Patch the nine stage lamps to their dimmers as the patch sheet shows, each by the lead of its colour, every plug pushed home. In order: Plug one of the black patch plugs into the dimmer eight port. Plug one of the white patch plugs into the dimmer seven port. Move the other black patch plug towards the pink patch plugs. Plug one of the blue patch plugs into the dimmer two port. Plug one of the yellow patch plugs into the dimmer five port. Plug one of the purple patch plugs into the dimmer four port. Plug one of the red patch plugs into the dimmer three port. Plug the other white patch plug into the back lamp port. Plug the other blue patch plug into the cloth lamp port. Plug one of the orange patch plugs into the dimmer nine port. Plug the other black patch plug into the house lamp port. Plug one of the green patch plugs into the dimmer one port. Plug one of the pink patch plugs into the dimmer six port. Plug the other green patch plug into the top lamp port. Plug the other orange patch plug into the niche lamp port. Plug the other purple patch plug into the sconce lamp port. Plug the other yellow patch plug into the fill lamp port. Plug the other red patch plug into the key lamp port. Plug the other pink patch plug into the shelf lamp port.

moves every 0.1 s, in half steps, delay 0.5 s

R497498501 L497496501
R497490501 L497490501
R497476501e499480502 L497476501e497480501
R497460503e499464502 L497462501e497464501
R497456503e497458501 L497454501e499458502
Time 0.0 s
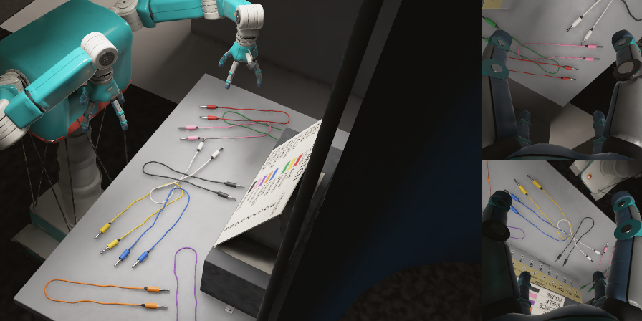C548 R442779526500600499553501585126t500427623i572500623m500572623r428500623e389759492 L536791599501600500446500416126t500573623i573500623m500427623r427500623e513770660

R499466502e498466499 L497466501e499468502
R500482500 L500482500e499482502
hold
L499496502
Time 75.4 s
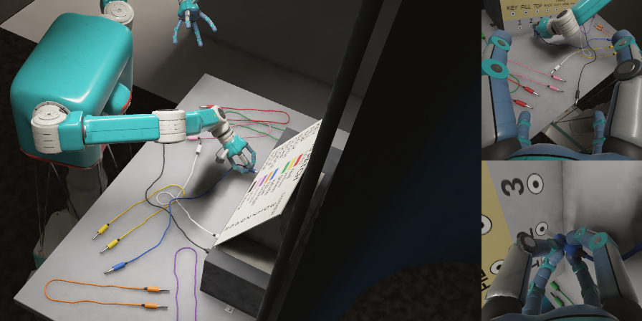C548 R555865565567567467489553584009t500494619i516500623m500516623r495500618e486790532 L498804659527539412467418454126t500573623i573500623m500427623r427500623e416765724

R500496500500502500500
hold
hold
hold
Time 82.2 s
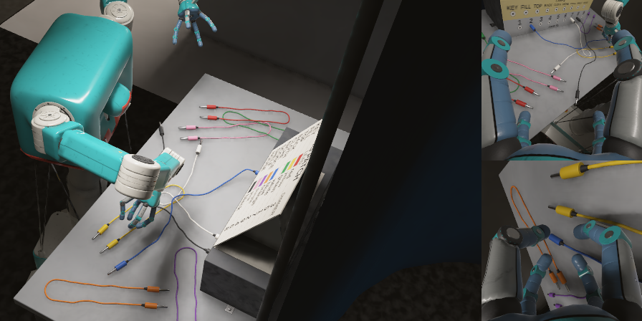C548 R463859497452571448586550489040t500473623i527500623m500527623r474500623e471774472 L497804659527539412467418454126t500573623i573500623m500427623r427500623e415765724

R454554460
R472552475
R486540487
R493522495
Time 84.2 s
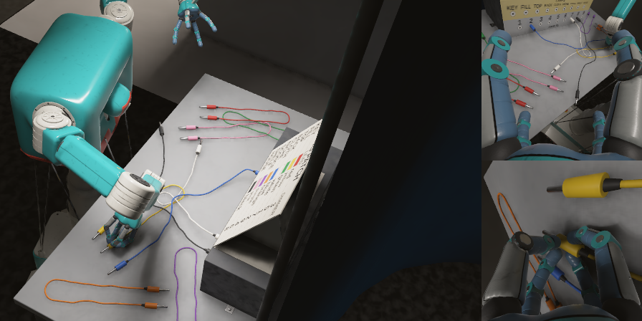C548 R450874487454571447586550491009t500492618i517500622m500515622r496500616e468784465 L497804659527539412467418454126t500573623i573500623m500427623r427500623e415765724

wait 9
R498472499
R500442500
R500418500
R499404502e471428492
R501396503e466424494
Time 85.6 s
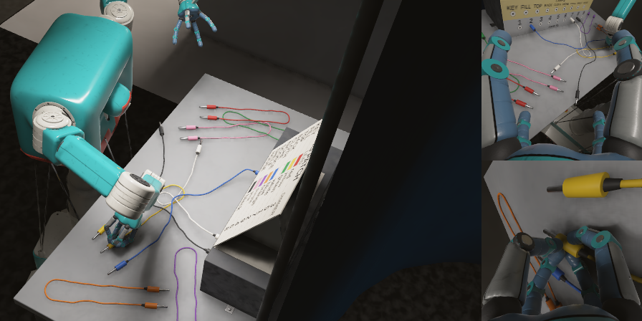C548 R450874487454571447586550491009t500492618i517500622m500515622r496500616e468784465 L497804659527539412467418454126t500573623i573500623m500427623r427500623e415765724

R505394504e460426491
R507394505499500502500
R508394506499498502500
R509394508499492502500
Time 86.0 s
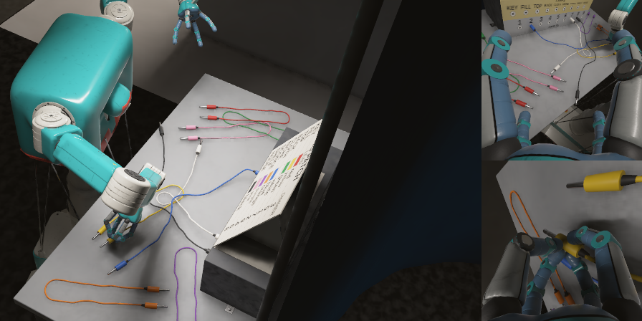C548 R450861487454571447586550491009t500492618i517500622m500515622r496500616e463772463 L497804659527539412467418454126t500573623i573500623m500427623r427500623e415765724

R510394511500484500500e466442514
R515394515498480499500e468428528
R518396519497476501500e467420540
R525400524499472502500e467418551
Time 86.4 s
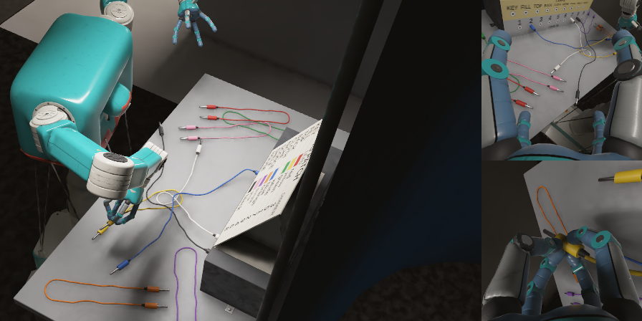C548 R452839488454571447586550492009t500492618i517500622m500515622r496500616e454758461 L497804659527539412467418454126t500573623i573500623m500427623r427500623e415765724

R530406526500468500500e466426553
R537416529500462500500e472434555
R542428534500458500500e480450550
R547444538500454500500e487460551
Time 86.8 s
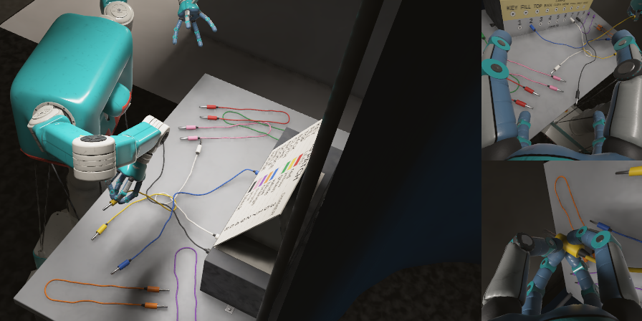C548 R456814491462571440587550504009t500492618i517500622m500515622r496500616e446742466 L497804659527539412467418454126t500573623i573500623m500427623r427500623e415765724

R552460540498450499500e495470546
R557478540498448499500e511486535
R559494541500448500500e520498524
R559512539500448500500e526504520
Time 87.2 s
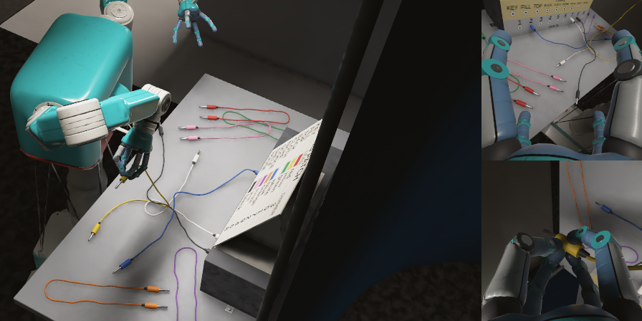C548 R463798496477571434583550524009t500492618i517500622m500515622r496500616e440728477 L497804659527539412467418454126t500573623i573500623m500427623r427500623e415765724

R559524539500450500500
R558534538501452498500
R557542535501452498500
R557550534500454500500
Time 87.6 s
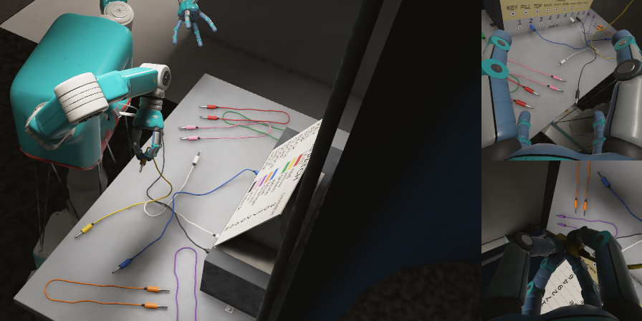C548 R476791504503571429569550553009t500492618i517500622m500515622r496500616e442725485 L497804659527539412467418454126t500573623i573500623m500427623r427500623e415765724

R556556531500456500500
R555560528503458499500
R554564526503460499500
R553570523500462500500
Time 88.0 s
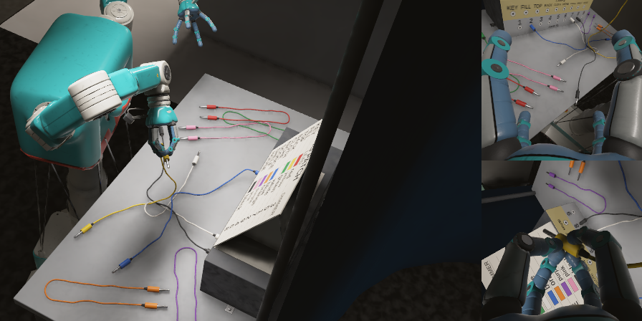C548 R489798513528570435545550574009t500492618i517500622m500515622r496500616e449728489 L497804659527539412467418454126t500573623i573500623m500427623r427500623e415765724

R555574524500464500500
R554578521501466498500
R553580519501468498500
R551584513500472500500
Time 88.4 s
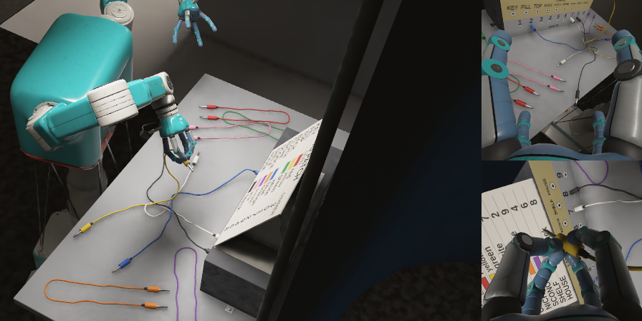C548 R502811519547571448519550585009t500492618i517500622m500515622r496500616e459735490 L497804659527539412467418454126t500573623i573500623m500427623r427500623e415765724

R550586511500476500500
R549586508501486498500
R546588505
R542584503
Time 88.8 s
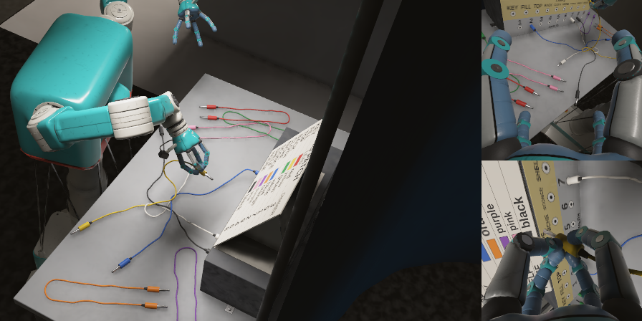C548 R515828525559571462496550586009t500492618i517500622m500515622r496500616e469747490 L498804659527539412467418454126t500573623i573500623m500427623r427500623e415765724

R538578499e527562518
R528562495
R519544495
R509522495
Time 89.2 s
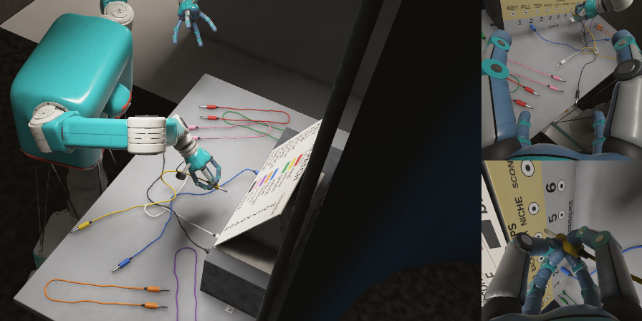C548 R526847527564571470484550585009t500492618i517500622m500515622r496500616e478762492 L497804659527539412467418454126t500573623i573500623m500427623r427500623e415765724

hold
hold
hold
hold
